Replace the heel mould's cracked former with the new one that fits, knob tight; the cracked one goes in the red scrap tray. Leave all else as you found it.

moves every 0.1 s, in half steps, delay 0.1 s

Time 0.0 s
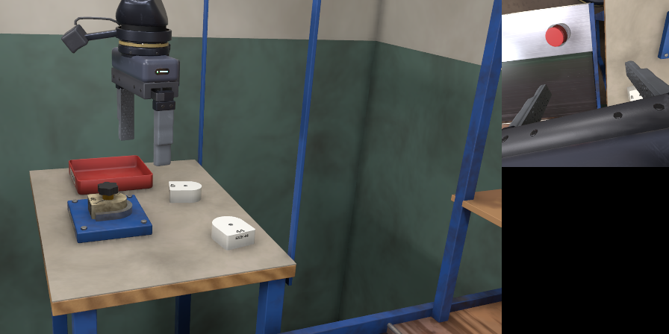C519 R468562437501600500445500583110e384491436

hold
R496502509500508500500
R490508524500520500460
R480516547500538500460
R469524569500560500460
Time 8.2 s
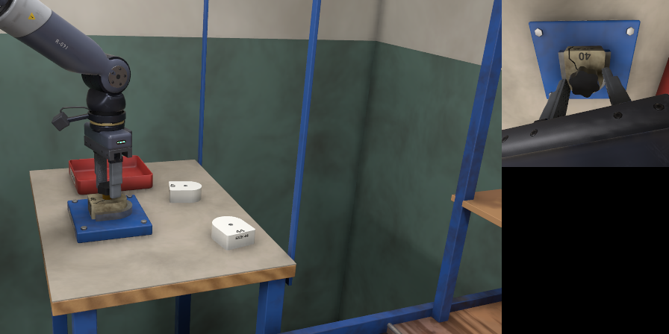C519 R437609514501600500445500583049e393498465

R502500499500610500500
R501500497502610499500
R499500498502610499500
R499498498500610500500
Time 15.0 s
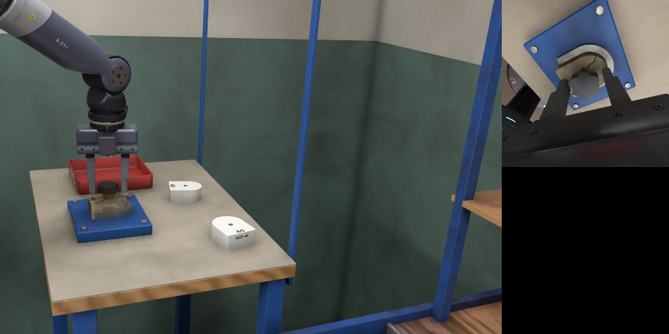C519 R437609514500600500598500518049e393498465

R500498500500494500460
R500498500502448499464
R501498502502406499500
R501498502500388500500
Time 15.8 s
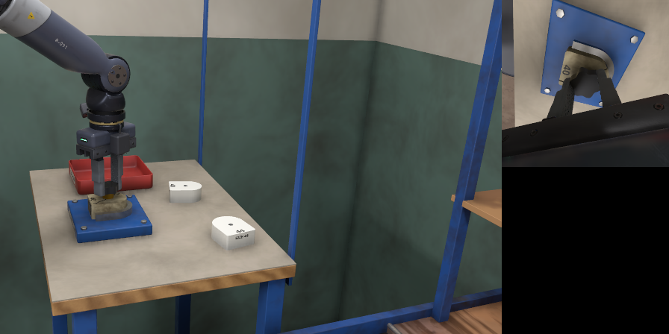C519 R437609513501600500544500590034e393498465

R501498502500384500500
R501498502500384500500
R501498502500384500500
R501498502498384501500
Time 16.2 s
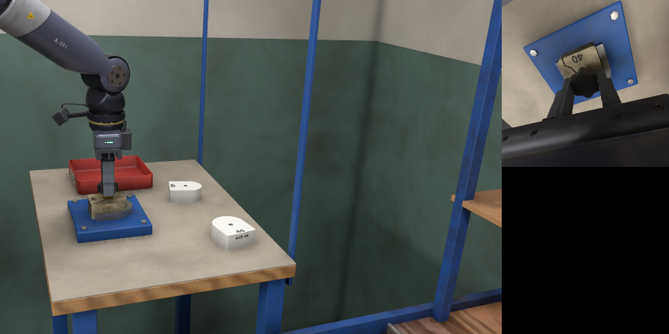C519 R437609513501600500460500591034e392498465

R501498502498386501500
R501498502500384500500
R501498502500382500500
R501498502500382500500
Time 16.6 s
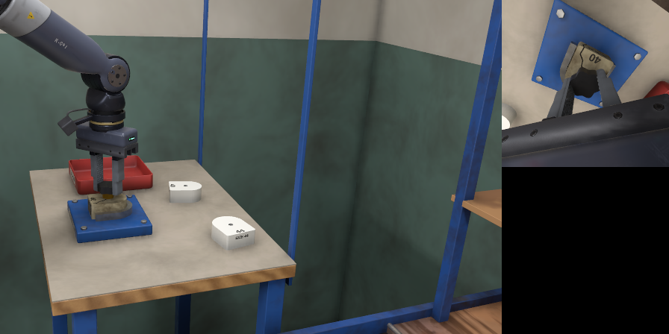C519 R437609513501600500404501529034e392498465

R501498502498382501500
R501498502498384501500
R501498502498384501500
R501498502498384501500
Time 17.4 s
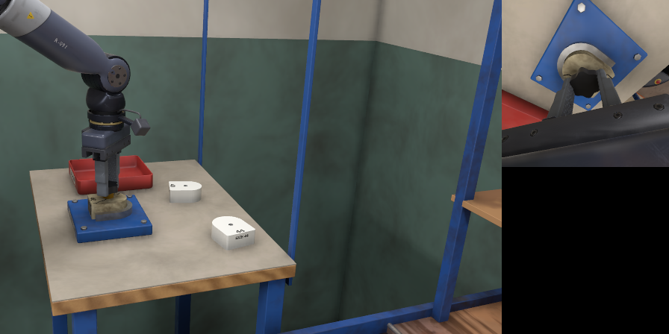C519 R437609513500600501488501401034e392497464

R500498500497392499500
R501498502499432498500
R501498502499476498500
hold
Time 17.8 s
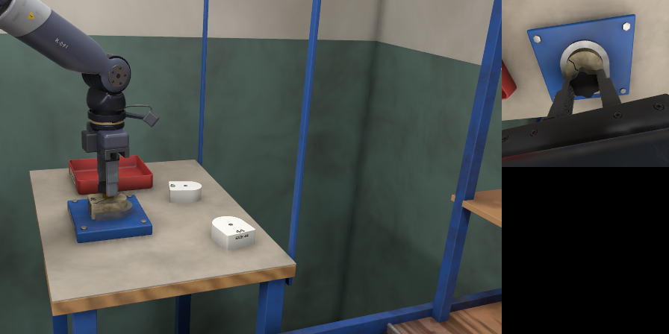C519 R437609513500600501557500418034e393498465

hold
R500500500500500500500
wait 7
R500500500499518498515
R500498500499540498500
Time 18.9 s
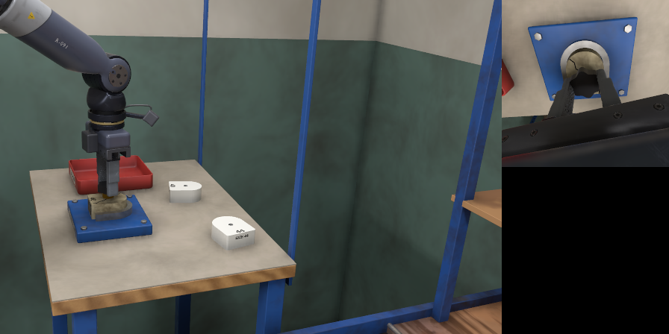C519 R437609513500600500558500419034e393498465

R500498500500570500500
R502500499502596499500
R501500497502608499500
R499498498500610500500
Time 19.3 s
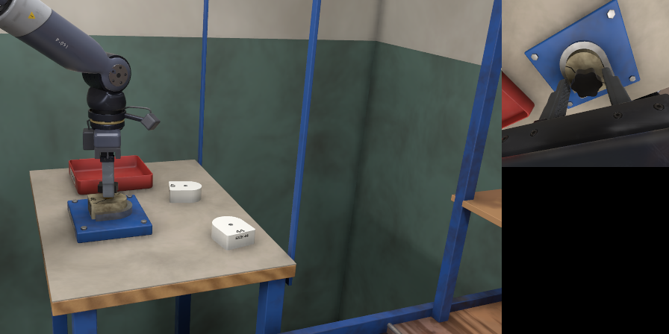C519 R437609514501600500513500401049e393498465

R499498498500610500500
R499500498500610500500
R499500498500608500500
R499500498500608500500
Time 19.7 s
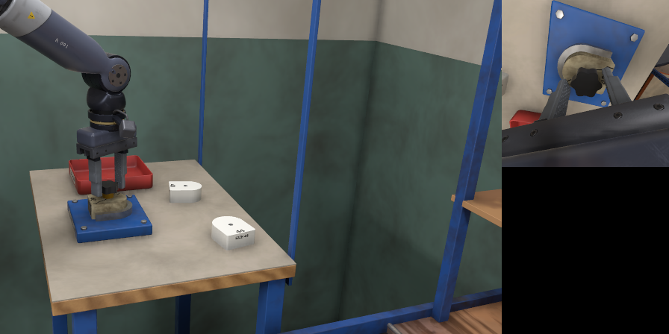C519 R437609514501600500435501424049e393498465

R499498498500610500500
R499498498502610499500
R502498499502612499500
R501500497500610500500
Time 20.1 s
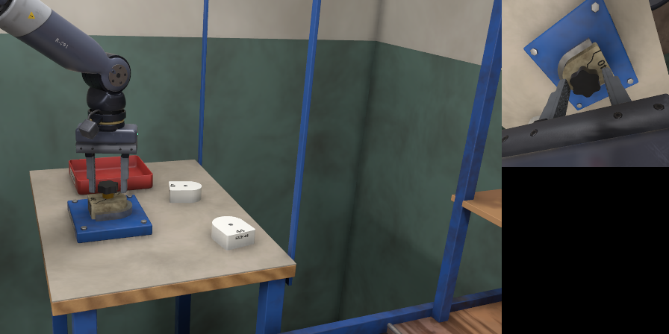C519 R437609514501600500400501496049e392498465

R499500498500610500500
R499498498500608500500
R499498498500610500500
R500500500502608499500
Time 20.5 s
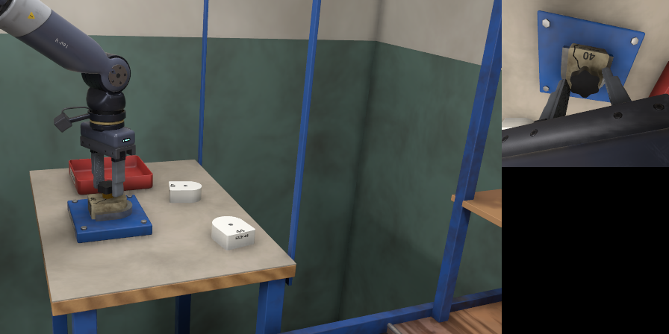C519 R437609514501600500430500571049e393498465

R500500500502610499500
R499498498500610500500
R501498497500610500500
R501500497502610499500
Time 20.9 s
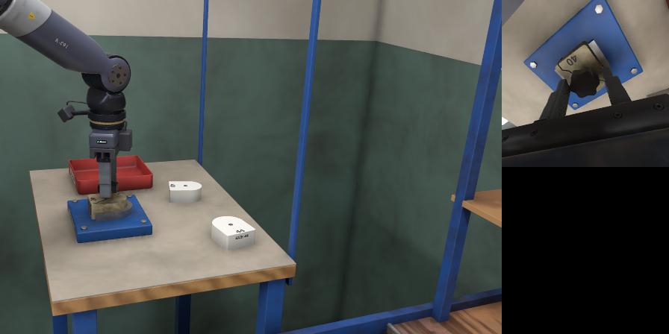C519 R437609514501600500504500600049e393498465

R499500498502610499500
R499498498500610500500
R499498498500610500500
R499500498500606500500
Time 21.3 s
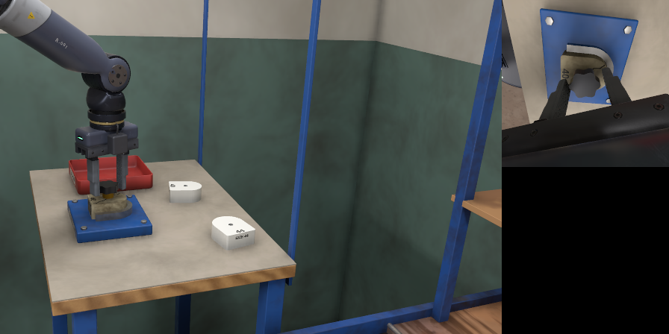C519 R437609514501600500576499565049e393498465

R499500498500576500500
R500498500502544499460
R500498500502518499460
R499498498500494500460
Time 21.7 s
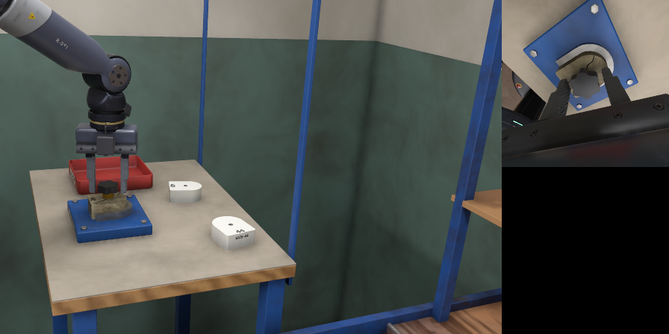C519 R437609514500600500599499512044e393498465

R501500497500448500465
R501500497500406500500
R502500499498390501500
R502500499500384500500
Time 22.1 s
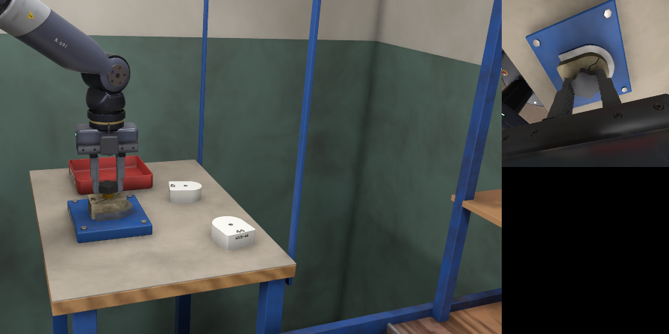C519 R437609514500600501590499544034e392497465

R502500499500384500500
R504500498499382498500
R504500498500382500500
R504500500500384500500
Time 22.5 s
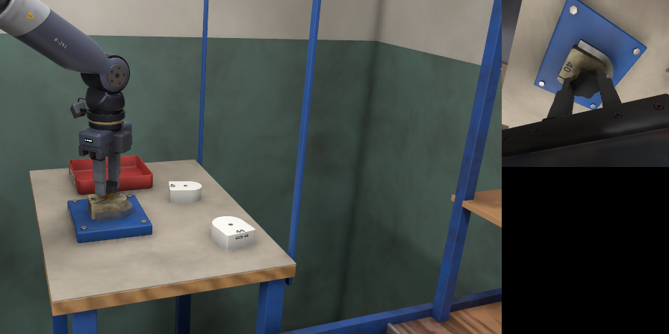C519 R436609514500600501524499597034e392497464

R503500501499384498500
R503500501499384498500
R504500503500384500500
R504500503500382500500
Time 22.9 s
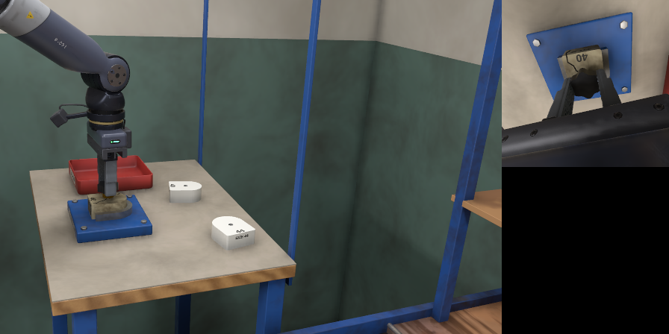C519 R436609513500600501441500581034e392497464

R504500503499384498500
R504500503500382500500
R502500504500382500500
R502500504500384500500
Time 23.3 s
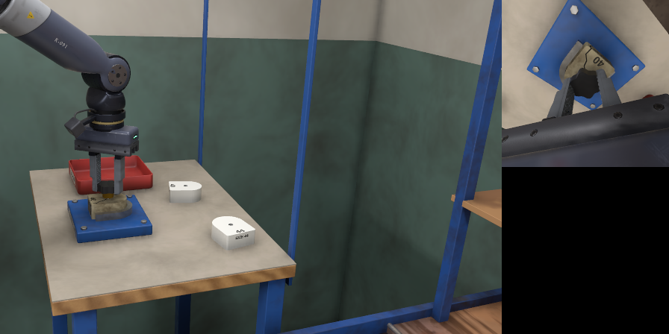C519 R437609513500600500400500507034e392497464

R502500504500384500500
R499500503500384500500
R499500503500384500500
R499500503500384500500
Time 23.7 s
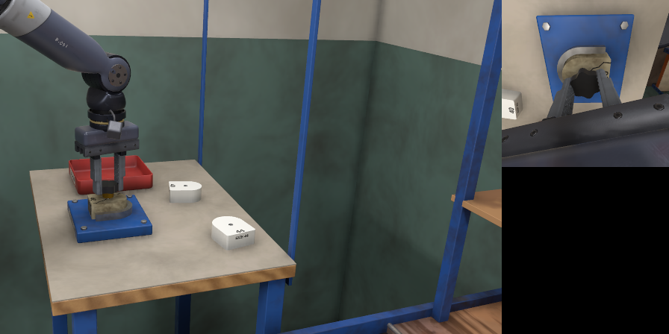C519 R437609513501600500430501428034e392497464

R499500503500382500500
R498500501500380500500
R498500501500382500500
R498500501498392501500
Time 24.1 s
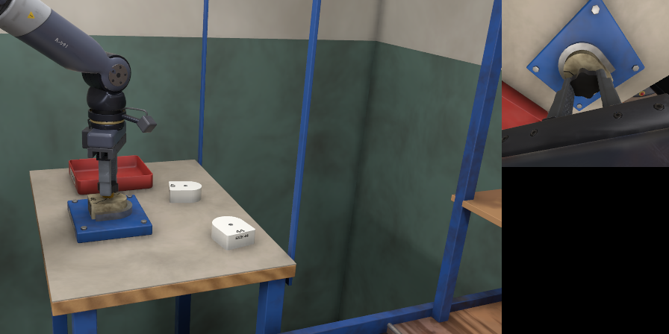C519 R437609513501600501510501401034e392497464

R498500501500434500500
R500500500500474500500
hold
hold
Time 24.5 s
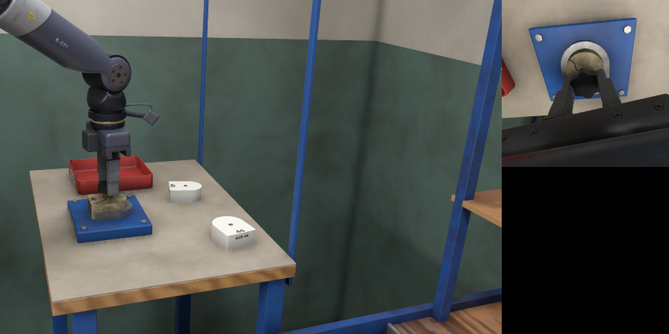C519 R437609514500600500558500419034e393498465

R499500498500518500515
R499500498500540500500
R499500498500570500500
R500498500500596500500
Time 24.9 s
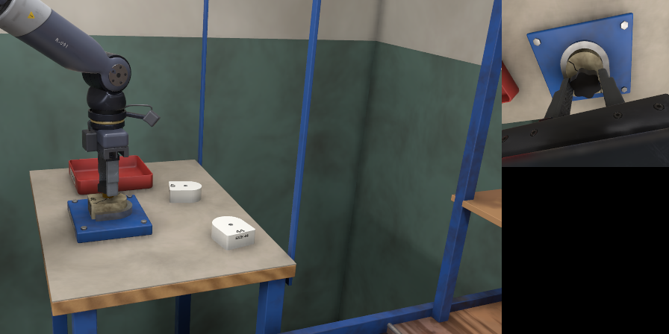C519 R437609514500600500546500411044e393498465

R500498500500606500500
R499500498500608500500
R499500498500610500500
R499498498500612500500
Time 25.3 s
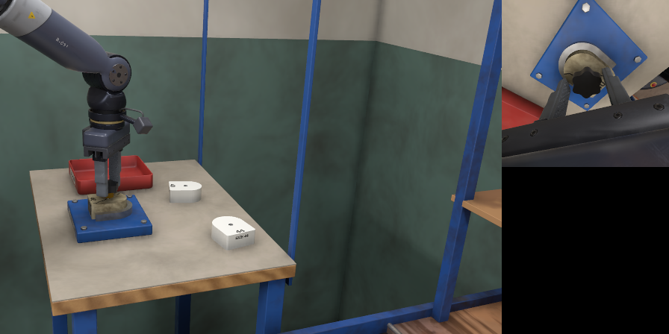C519 R437609514500600500472500404049e393498465

R499498498499610498500
R499500498499610498500
R499500498502608499500
R501498497502608499500
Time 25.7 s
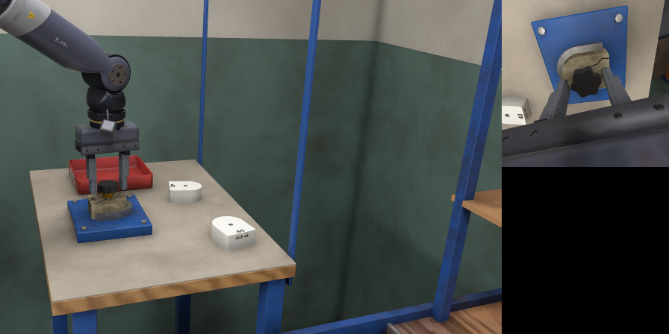C519 R437609514501600500410501456049e392498465

R501498497500610500500
R500500500500610500500
R500500500500610500500
R499498498502608499500
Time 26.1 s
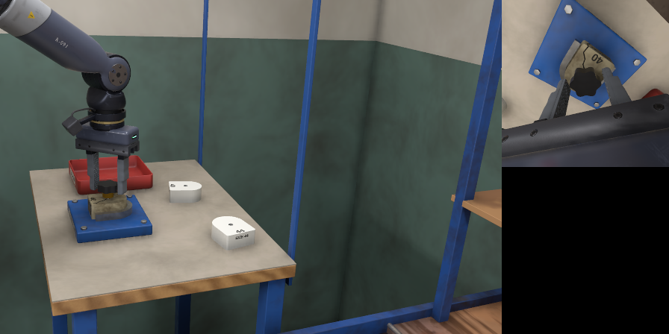C519 R437609514501600500407501536049e392498465

R501498497502608499500
R501498497500610500500
R499500498500610500500
R499500498502612499500
